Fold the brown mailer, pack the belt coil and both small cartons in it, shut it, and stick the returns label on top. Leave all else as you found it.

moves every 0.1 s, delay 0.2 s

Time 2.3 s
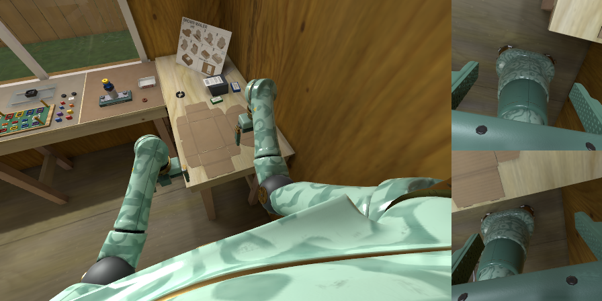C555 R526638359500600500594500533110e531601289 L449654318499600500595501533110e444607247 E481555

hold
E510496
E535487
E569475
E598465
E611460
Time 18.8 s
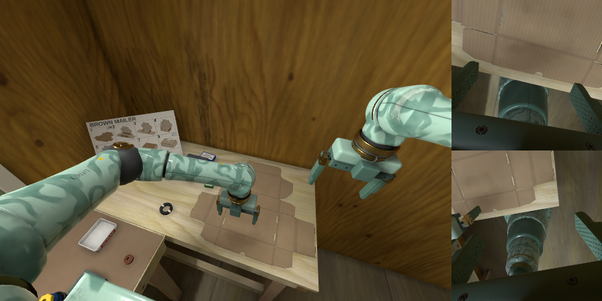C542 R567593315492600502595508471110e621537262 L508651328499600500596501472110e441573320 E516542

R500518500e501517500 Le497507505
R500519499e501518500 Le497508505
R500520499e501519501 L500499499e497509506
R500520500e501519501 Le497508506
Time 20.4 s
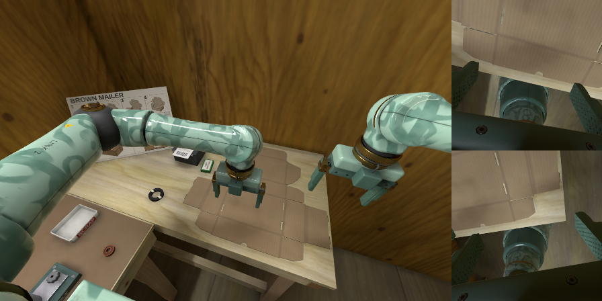C542 R566594310492600502595508471110e621534259 L507614323499600500596500472110e436550324 E516542

R500521500e502521502 L499500499e500507505
R500520499e503520502 Le500506505
R500521499e503521503 Le500507505
R500521500e503521503 Le501507505
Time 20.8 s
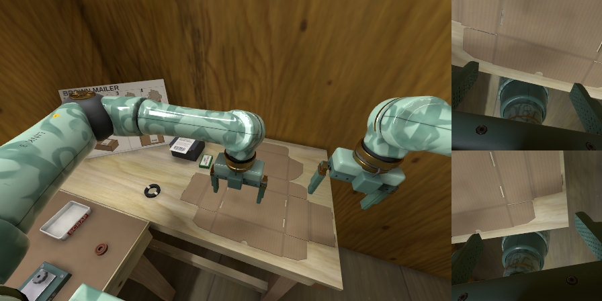C542 R565594309492600502595508471110e622535258 L506605321499600500596500472110e435545325 E516542

R500520500e503521503 Le501508505
R500519499e503520503 Le501508505
R500517499e503518503 Le501506504
R500516500e502516503 Le501505503
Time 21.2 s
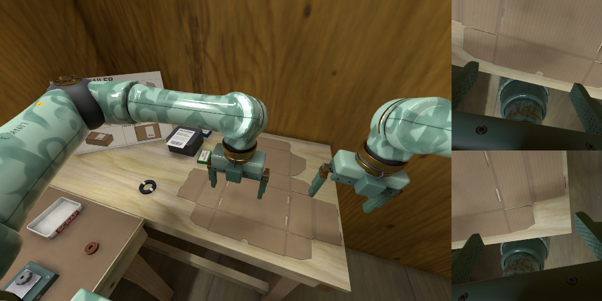C542 R564593306492600502595508471110e622534257 L505596318499600500596501472110e434538324 E516542

R499515500e502514503 Le501505503
R499514499e502514502 L500501499e501505503
R500513499e502513502 Le501504502
R500510500e502510501 L500500500e501503502
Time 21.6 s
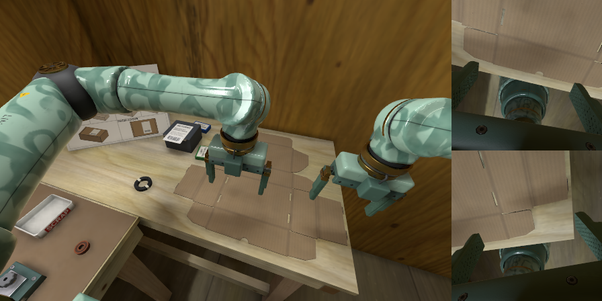C542 R563592303492600502595508471110e622533256 L505588316500600500596500472110e434532323 E516542

R500510499e501509502 Le501504502
R500508500e501507501 Le501503502
R500506500e501505501
R499504499
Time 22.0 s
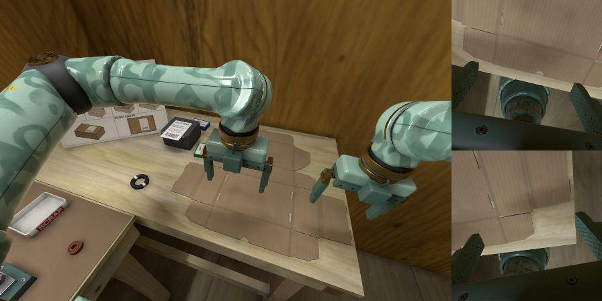C542 R563592302492600502595508471110e622532255 L504584314499600500596500472110e433529322 E516542

R499502499
hold
hold
hold
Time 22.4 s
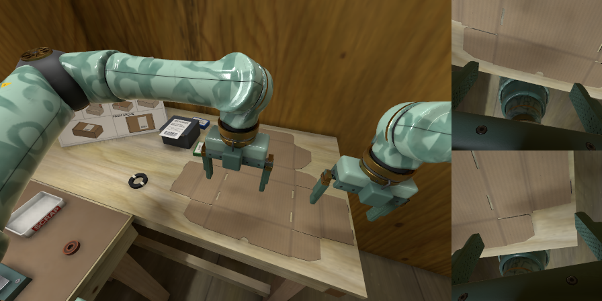C542 R563592301492600502595508471110e622531254 L504582314499600500596500472110e433528322 E516542

R493513494501501500460 L483515504500501499460
R485525489501502500460 L466530509500501497460
R481532487500501500462 L455538511499501496474
R484532489500501500500 L457536511499502496500
R490535492 L460538510499502497500e454535483
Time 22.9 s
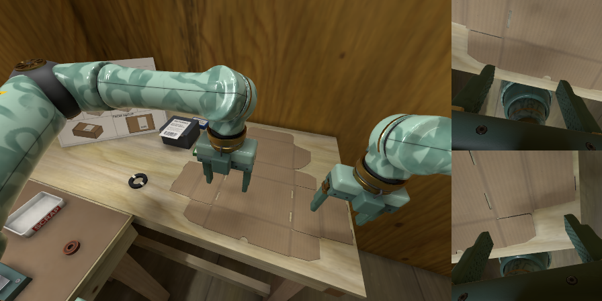C542 R558601298493600502595508470064e621536256 L493592317503600499596497471064e420537320 E516542

R495535495 L465539509499501498500
R498532498 L477543506
R500527499 L489546503500500499500
R501522499 L497540500
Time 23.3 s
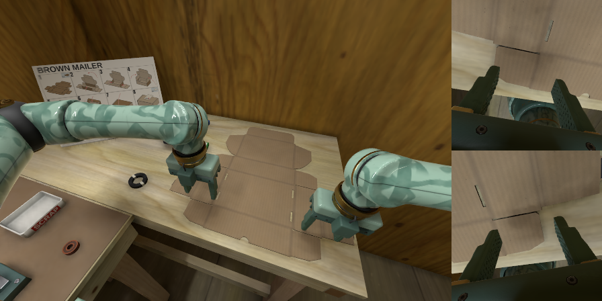C542 R555613295492600503595508469064e620544258 L480606320506600498595493469064e404550313 E516542

R501516500 L499529500
R500510500 L500516499
hold
R499510500500500501500
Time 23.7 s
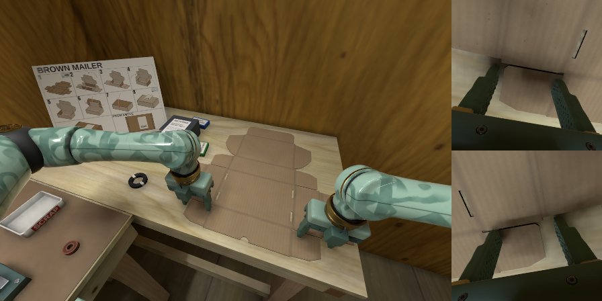C542 R556620296493600503595507469064e619547260 L478620321507600498595493469063e404556312 E516542

hold
hold
R494505502 L501505496
R490502504 L501502492
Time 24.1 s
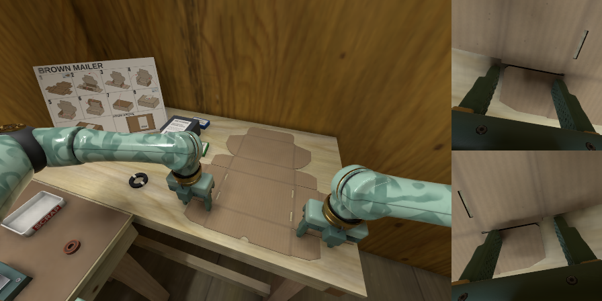C542 R555620296496600503595505469064e619547261 L478620321505600499595495469063e405556313 E516542

R488501504 L503501491
R489501504 L505501491
R499501501 L510501493
R509501498 L515502493
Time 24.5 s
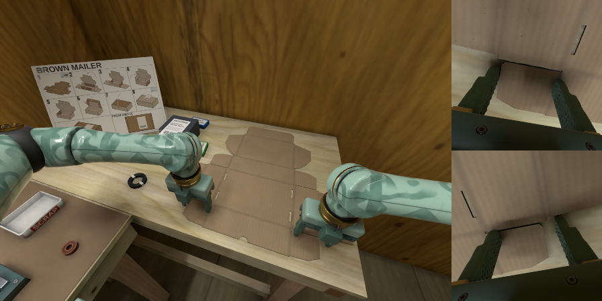C542 R553619296495600502595505469065e617546262 L478619319505600499595495468064e404556312 E516542

R515501496 L520501493
R517501495 L522501493
R512502497 L515501496
hold
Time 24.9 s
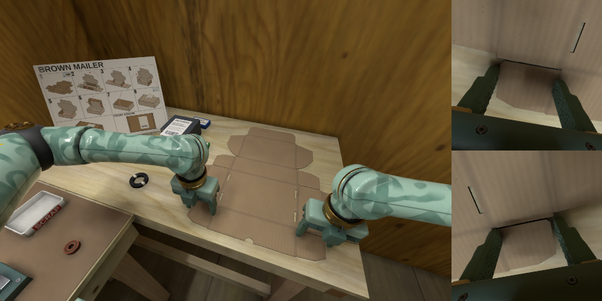C542 R557619295494600503595507469063e621547257 L483619317505600498595495469065e410556315 E516542

L504501499
hold
R502502498 L503501499
R503502494500498500500 L498501497500498498500
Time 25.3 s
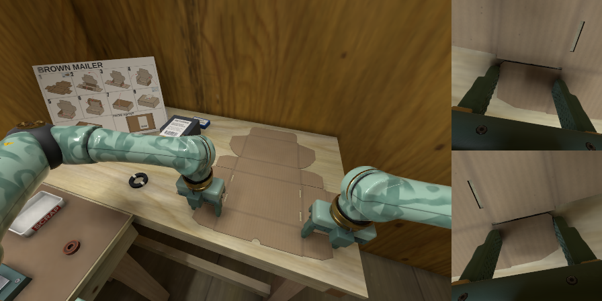C542 R558619295493600503595507469063e621547257 L485619317505600498595494469065e411556315 E516542

R503502489500496500500 L493501495500497498500
R500502490 L494502494499497499500
R496502494 L499502494
R492502498499500501500 L504502494
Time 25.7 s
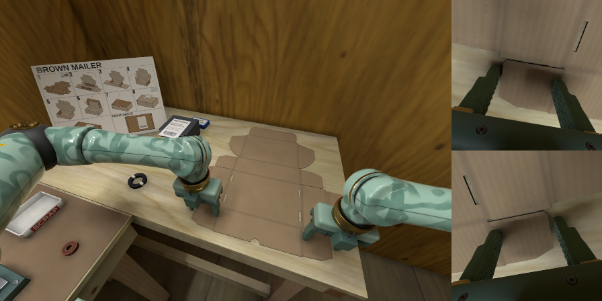C542 R558619293493600504596507473064e622547255 L483619316507600499596493472063e408556314 E516542

R490501499 L507501494
R492498500 L506498495
R496494500 L504494497
R494485501 L506485496
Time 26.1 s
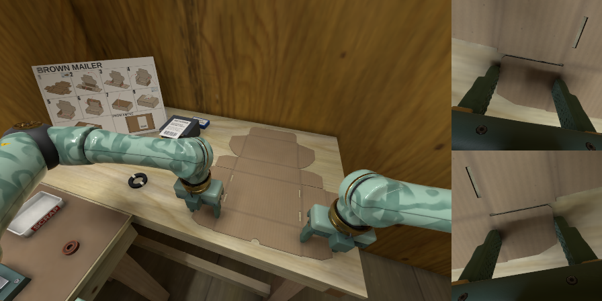C542 R557619292494600502596506473065e621547257 L484619315505600499596494472065e410556315 E516542

R491477502 L509477495
R484473504 L515473494
R482475504 L517476494
R496489500 L504489498
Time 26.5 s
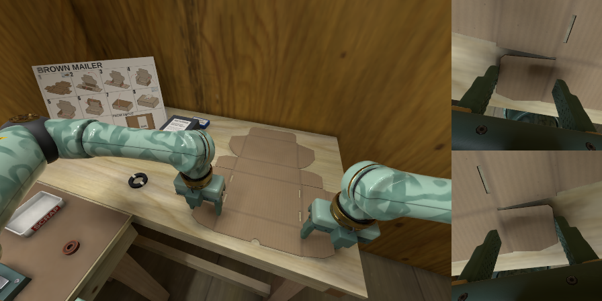C542 R554610294495600502596506473066e620541259 L487610314505600499596495473066e412551317 E516542

R513507496 L487507503
R517522495 L483521504
R510527496 L491526502
R499517500 L502517500
